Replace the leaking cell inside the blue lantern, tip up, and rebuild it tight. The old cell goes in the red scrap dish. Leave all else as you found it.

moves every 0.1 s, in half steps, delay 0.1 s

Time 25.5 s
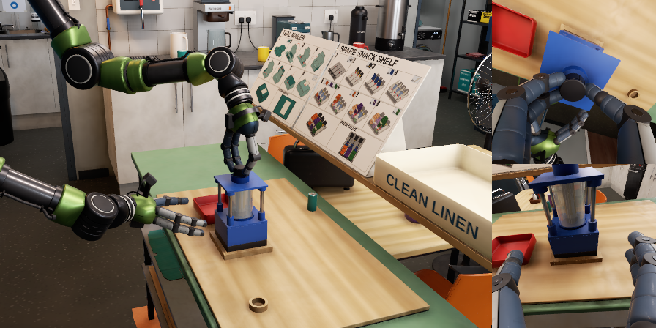C520 R468633518590527533534500406126t500425646i512574647m488574647e357565464 L497609529498600500566501425022t500520644i512481645m488481646e402558565

hold
hold
L497496501501496498500
hold
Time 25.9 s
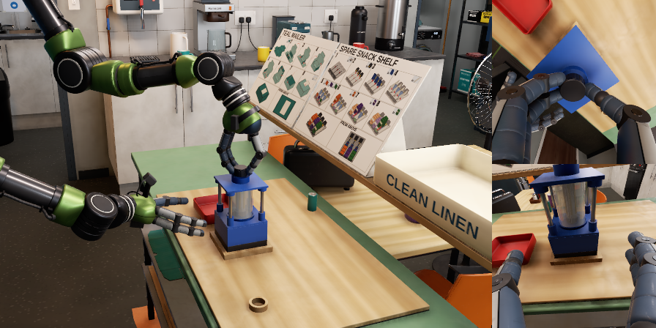C520 R468633518590527533534500406126t500425646i512574647m488574647e357565464 L497609529499600500589500455022t500520644i512481645m488481646e399559563

hold
L497496501500504500500t500491497i500506498m500507498
L496496500500510500500t500499500i500501500m500501500
L496496500500532500500t500501500i500499500m500499500
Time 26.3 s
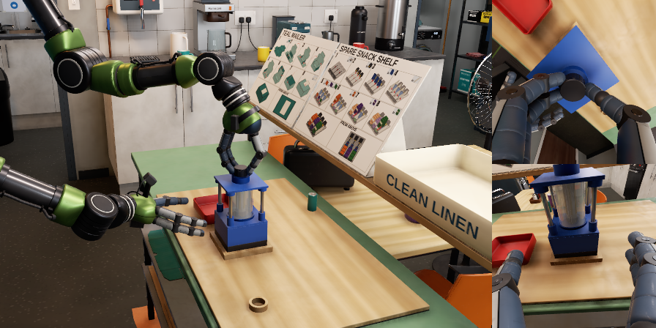C520 R468633518590527533534500406126t500425646i512574647m488574647e357565464 L497609529499600500589500454023t500521645i512481646m488481646e399559563

L496498500500558500500t500502500i500497500m500497500
L496498500500588500500t500503500i500496500m500496500
L497498501498608499500
L497498501498620499500
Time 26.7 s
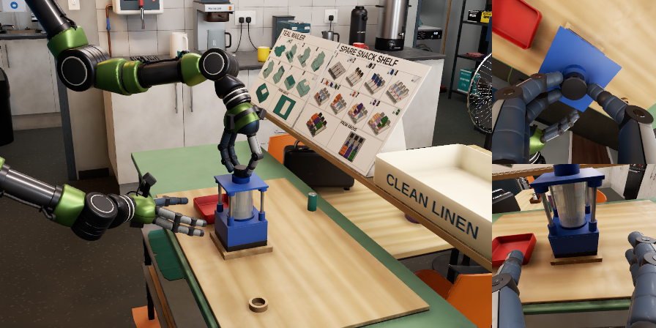C520 R468633518590527533534500406126t500425646i512574647m488574647e357565464 L496608528499600501567501425030t500524645i512478646m488478646e401558564

L499498502496626498500t500501499
L499498502498626499500m500498500
L498498499498626499500t500501500i500499500m500498500
L498496499497626501500t500501501i500498500m500498500
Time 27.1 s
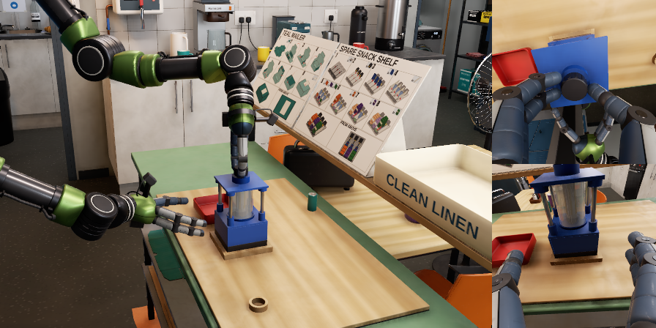C520 R468633518590527533534500406126t500425646i512574647m488574647e358565464 L497609529500600501500501400033t500526644i512476646m488476646e410552565

L496496498497628501500t500501501
L496496500499628502500m500499500
L496496500499620502500
L496494500499586502500
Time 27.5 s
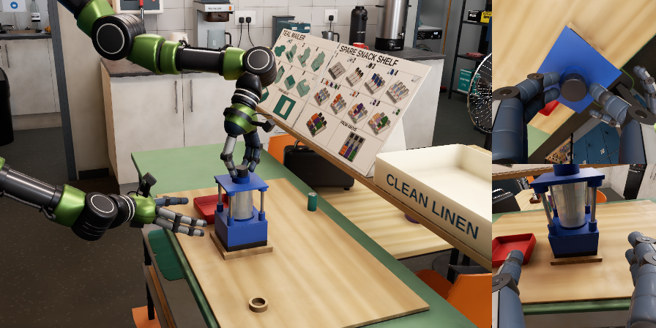C520 R468633518590527533534500406126t500425646i512574647m488574647e357565464 L497609529501600500431501427035t500527645i512475646m488474646e424539561

L494494499i500499501
hold
hold
hold
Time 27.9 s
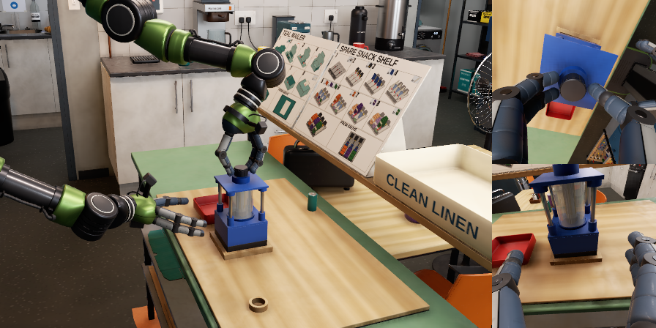C520 R468633517590527533534500406126t500425646i512574647m488574647e357565464 L497608528500600500414500449036t500527645i512473647m488474646e431528558

hold
Lt500495500i500506500m500505500
L497498501500498500500
L497498501500496500500t500495500i500506500m500505500
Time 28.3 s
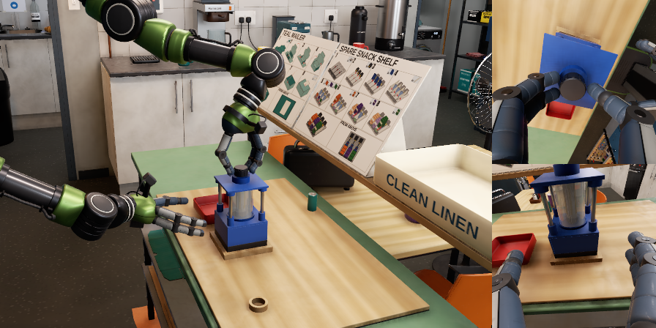C520 R468633518590527533534500406126t500425646i512574647m488574647e357565464 L496608528500600500414500449031t500524645i512476647m488476647e431528558

L497498503500490500500i500503499m500502499
L497498503500468500500t500492497i500506498m500505498
L497498503501442498500t500485494i500511496m500510496
L497498501501414498500t500482492i500513495m500513496
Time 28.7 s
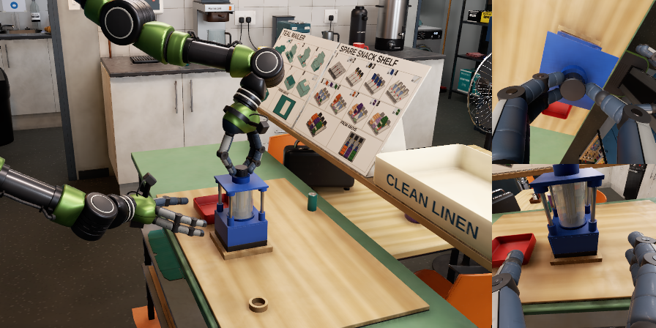C520 R468633517590527533534500406126t500425646i512574647m488574647e357565464 L496608528499600500420500440024t500521645i512481646m488480646e430530559

L497498501500392500500t500483493
L497496503498380499500i500513495m500513496
L498496504498374499500t500483494i500513496
L497496503498372499500
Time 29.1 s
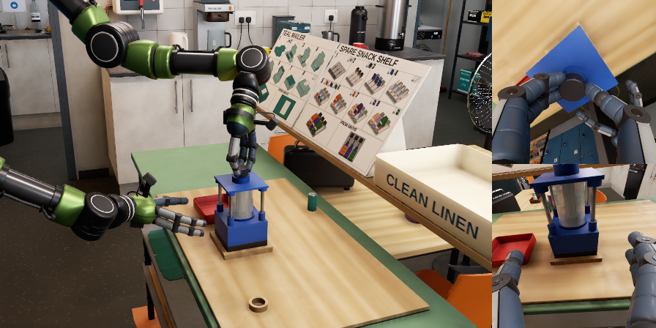C520 R468633517590527533534500406126t500425646i512574647m488574647e357565464 L497609528500600501469501405022t500520644i512481646m488480645e420544563

L497496503498370499500
L497496501498372499500
L497498501499372497500
L497498501499372497500
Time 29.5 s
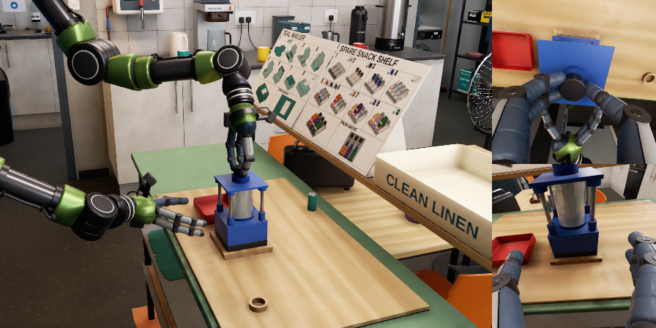C520 R468633518590527533534500406126t500425646i512574647m488574647e357565464 L497608529499600500543501410022t500520644i512482646m488481646e407554565

L496496500499378497500
L497496501499414497500
L498498499500454496500
hold
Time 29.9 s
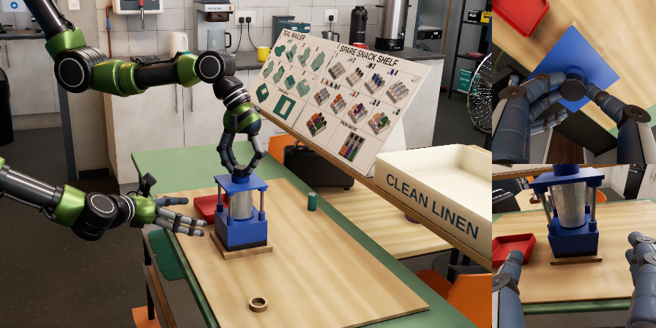C520 R468633517590527533534500406126t500425646i512574647m488574647e357565464 L497608529499600499587500451022t500520644i512482646m488481646e400559563

hold
L496496500
Lt500488496i500508498m500509498
Lm500508498
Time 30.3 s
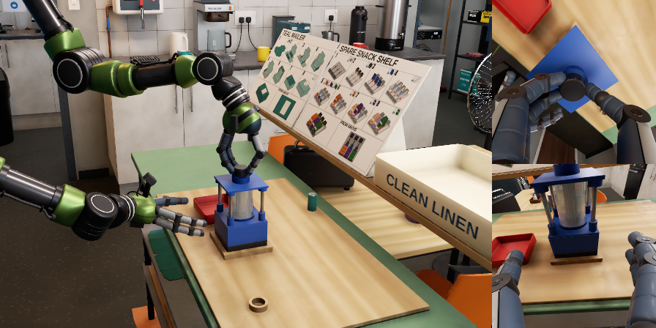C520 R468633518590527533534500406126t500425646i512574647m488574647e357565464 L497608529500600499589500455022t500520645i512482646m488481646e399559563

L497496501500502500500t500494498i500504499m500504499
L497498503500504500500t500499500i500501500m500501500
L497498503500520500500t500501500i500499500m500499500
L496498500500544500500t500502500i500498500m500497500
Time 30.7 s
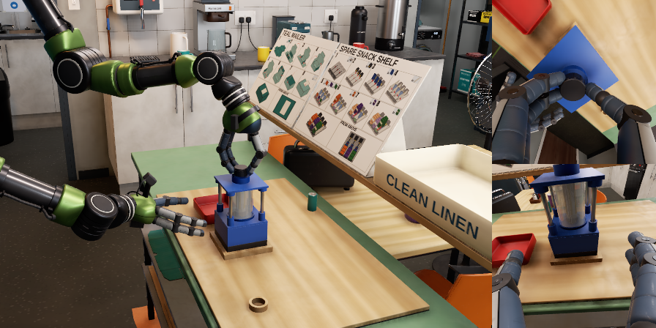C520 R468633518590527533534500406126t500425646i512574647m488574647e357565464 L497608529500600500588500453025t500522645i512481647m488480646e399559563

L496498500500572500500t500503500i500496500m500496500
L496498500500598500500
L497498501500616500500
L499498502498624499500i500497500m500499500
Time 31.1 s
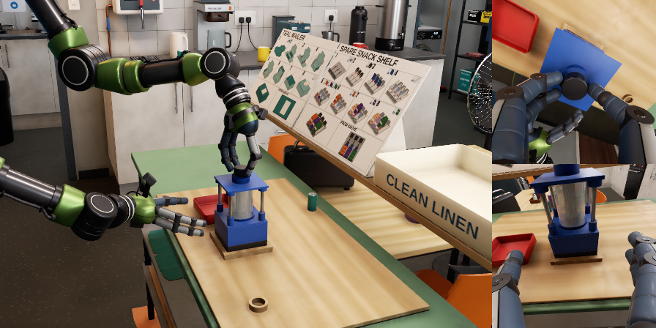C520 R468633518590527533534500406126t500425646i512574647m488574647e357565464 L496608529499600501560501420032t500525645i512477647m488476646e402558564

L500496500498626499500t500501500m500499500
L498496499497628501500m500499500
L498496499497628501500m500499500
L497496501497628501500t500501500i500499500m500499500
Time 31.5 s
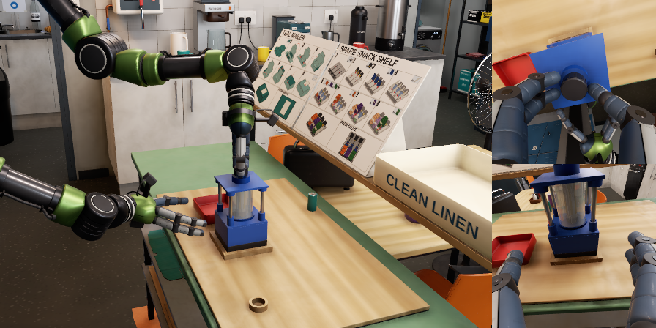C520 R468633518590527533534500406126t500425646i512574647m488574647e357565464 L497608529500600501490501401034t500526645i512475647m488475646e412551565

L497496501497626501500
L496496500499626502500
L494496499499604502500m500499500
L494494499499564502500
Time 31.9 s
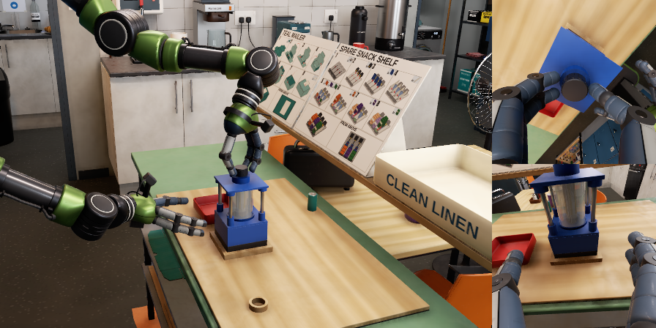C520 R468633518590527533534500406126t500425646i512574647m488574647e357565464 L497609529500600500425500434036t500527645i512474647m488475646e426536561

L494496499
L496496500500508500500
hold
hold
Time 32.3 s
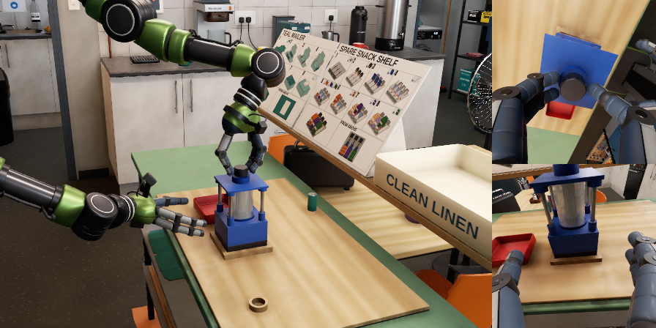C520 R468633517590527533534500406126t500425646i512574647m488574647e357565464 L496608528500600500414500449036t500527645i512474647m488474646e431528558

Lt500496500i500504500m500504500
L497500501500498500500i500505500
L497500501500496500500t500496500i500505500m500504500
L497498503500490500500t500496500i500504500m500504500
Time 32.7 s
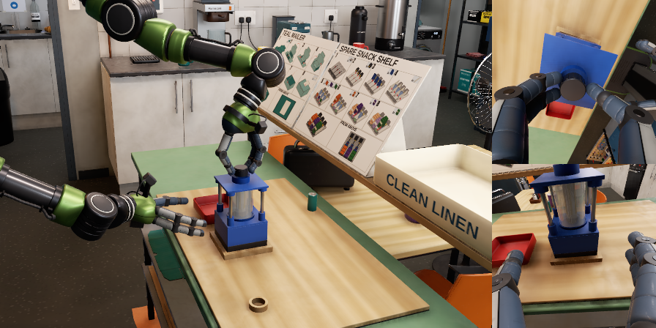C520 R468633518590527533534500406126t500425646i512574647m488574647e357565464 L496608528499600500414499449029t500524645i512478647m488477646e431528558

L497498503500468500500t500496499i500504499
L497498503501442498500t500489496i500508497m500508498
L497498501501414498500t500487495i500509497m500509497
L497496501498392499500t500487495m500509497
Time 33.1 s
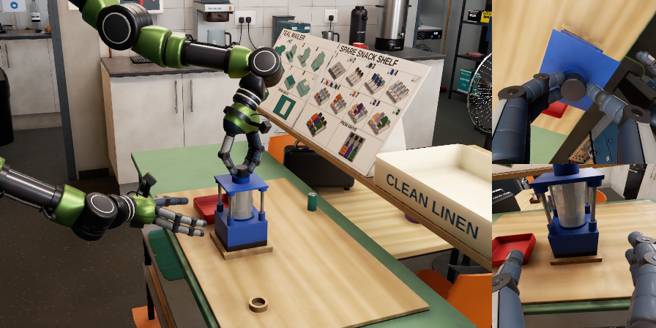C520 R468633517590527533534500406126t500425646i512574647m488574647e357565464 L497609528500600501427500431023t500521645i512481646m488480646e428533560

L497496501498380499500t500486495i500510497m500509497
L497496503498374499500t500484494i500511496m500511496
L497496503498374499500i500512496
L497496501498372499500t500482493i500513496m500512496
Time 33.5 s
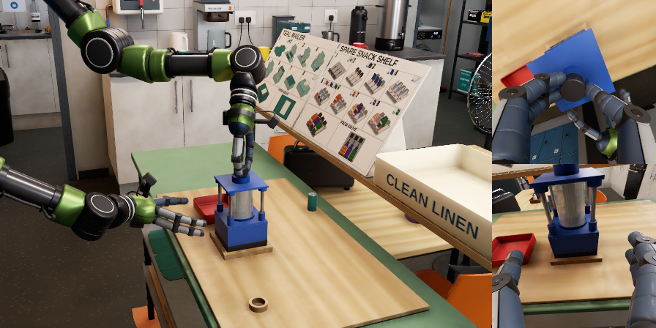C520 R468633518590527533534500406126t500425646i512574647m488574647e357565464 L497609528500600501488501401022t500520644i512482646m488481646e416547564

L497496501498372499500
L497496501499372497500
L497496501499372497500
L497496501499380497500
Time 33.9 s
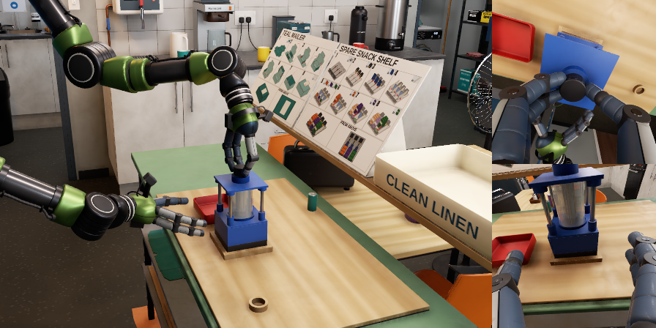C520 R468633518590527533534500406126t500425646i512574647m488574647e357565464 L497608529499600501559501419021t500520644i512482646m488481646e405556565

L498496499499416497500
L498496499500454496500
Lt500484494i500512496
hold
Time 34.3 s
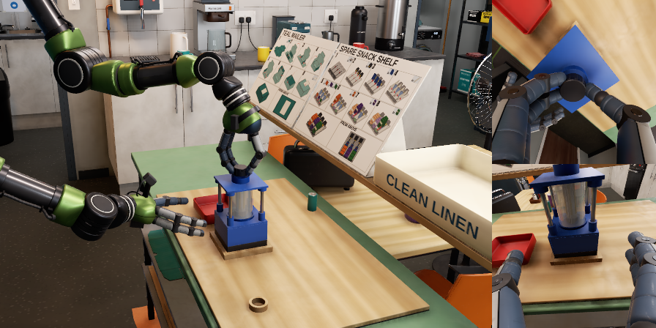C520 R468633518590527533534500406126t500425646i512574647m488574647e357565464 L497609529499600499589500454021t500520644i512482646m488481646e399559563

hold
hold
L497496501500504500500t500492497i500506498m500506498
L496496500500512500500t500499500i500501500m500501500
L496496500500532500500t500501500i500499500m500498500
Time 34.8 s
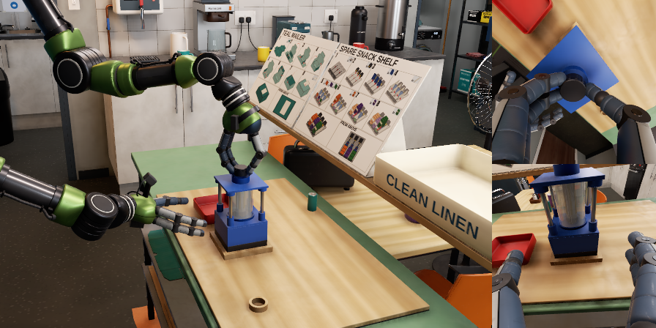C520 R468633518590527533534500406126t500425646i512574647m488574647e357565464 L497609529500600500589500455022t500520644i512482646m488481646e399559563

L496496500500558500500t500502500i500497500m500497500
L496498500500586500500t500503500i500496500m500496500
L497498501498608499500
L497498501498620499500
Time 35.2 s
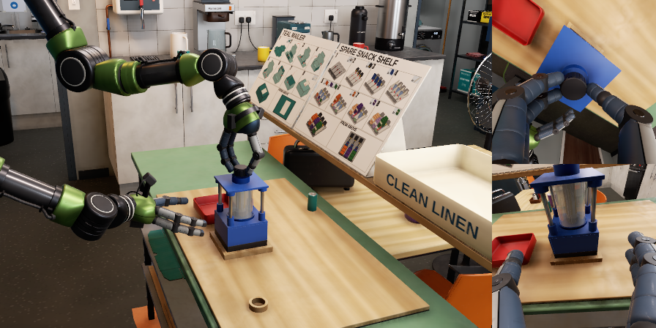C520 R468633518590527533534500406126t500425646i512574647m488574647e357565464 L497608528499600501573501431029t500524645i512479646m488478646e401558564

L499498502498626499500t500501499
L499498502498628499500t500501500i500498500m500499500
L498498499497628501500i500497500m500498500
L498496499497628501500t500501500
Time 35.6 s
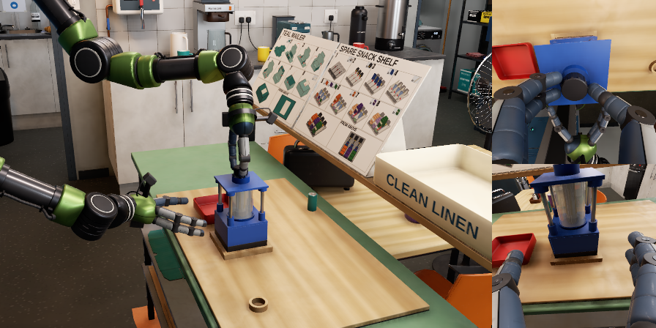C520 R468633518590527533534500406126t500425646i512574647m488574647e358565464 L496608529500600501509501400032t500525645i512477646m488476646e410552565

L496496498497626501500t500501500
L496496500497626501500
L496496500499620502500
L496494500499586502500
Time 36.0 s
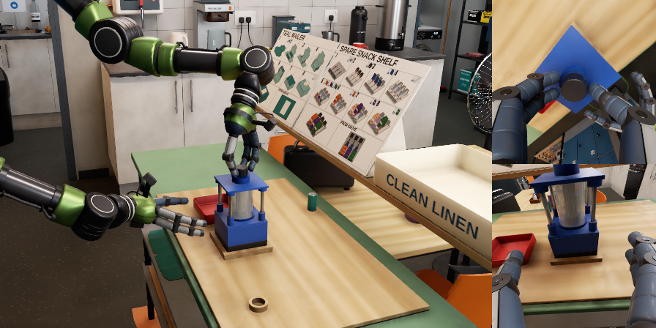C520 R468633518590527533534500406126t500425646i512574647m488574647e357565464 L497609529501600500439501421035t500527645i512474646m488475646e424539562

L494494499499546502500
hold
hold
hold
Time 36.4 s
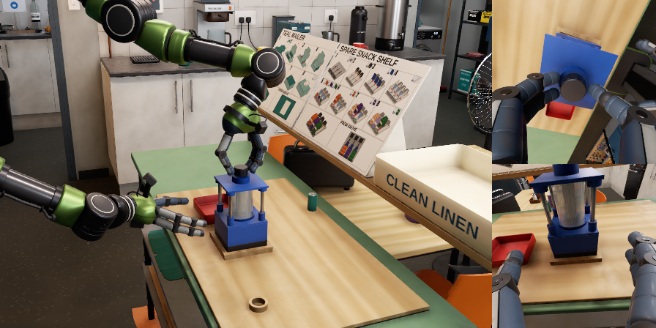C520 R468633517590527533534500406126t500425646i512574647m488574647e357565464 L497608528500600500414499449035t500527645i512474646m488474646e431528558

hold
Lt500496500i500505500m500504500
L497498501500498500500
L497498501500496500500
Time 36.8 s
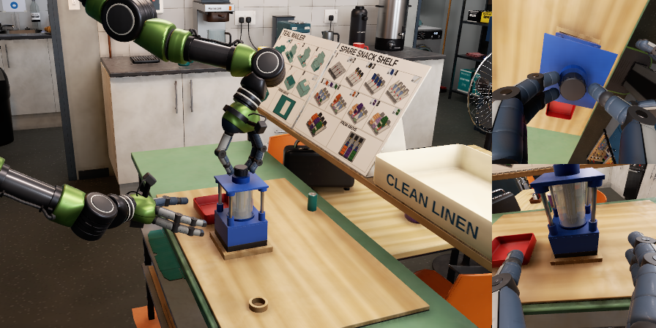C520 R468633518590527533534500406126t500425646i512574647m488574647e357565464 L496608528500600500414499450034t500526645i512475646m488475646e431528558

L497498503500490500500t500496500i500503500m500504500
L497498503501468498500t500496499i500503499
L497498503501442498500t500489496i500509497m500508498
L497498501501414498500t500483493i500513495m500512496
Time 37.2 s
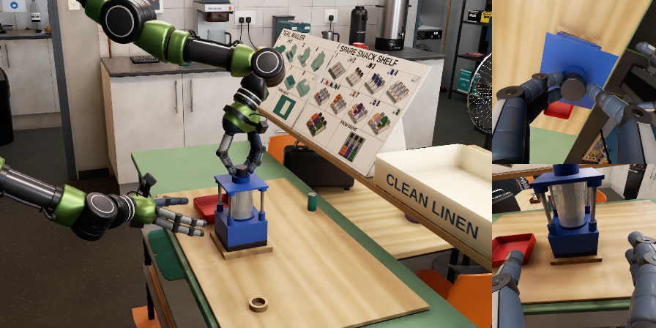C520 R468633517590527533534500406126t500425646i512574647m488574647e357565464 L497608528499600500417500444026t500522645i512479646m488479646e430530559

L497498501500392500500
L497498501498380499500t500483494i500514496m500512496
L497496501498374499500
L497496503498374499500m500511496
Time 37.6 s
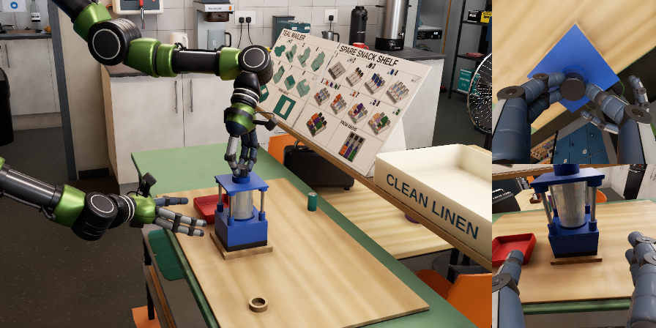C520 R468633518590527533534500406126t500425646i512574647m488574647e357565464 L497608528500600501461501408022t500520644i512481646m488482646e419544563

L497496501498372499500
L497496501498372499500
L497498501498372499500
L497498503499374497500
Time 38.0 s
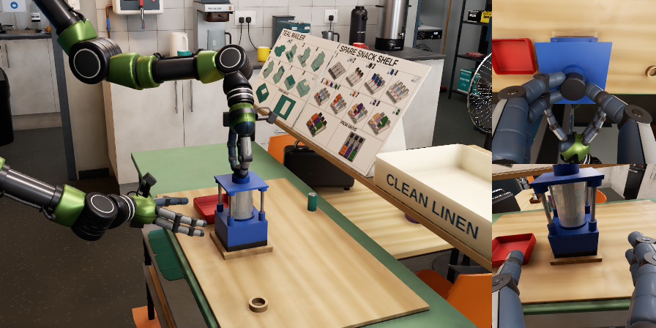C520 R468633517590527533534500406126t500425646i512574647m488574647e357565464 L497608528499600501535501406022t500521644i512481646m488482646e407555565

L497496501501380498500
L497496501501416498500
L497498501501454498500
hold
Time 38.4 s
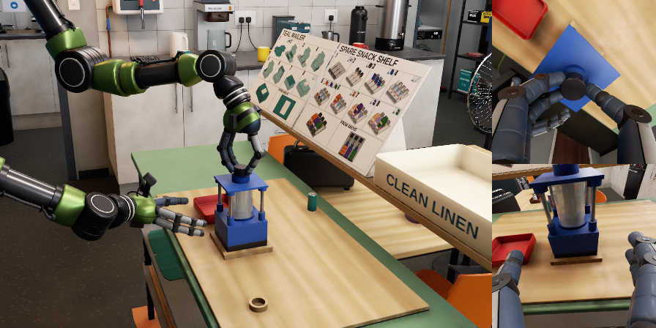C520 R468633518590527533534500406126t500425646i512574647m488574647e357565464 L497608528499600499586501449022t500521644i512481646m488482646e400559563

hold
L497496503501500498500
hold
hold
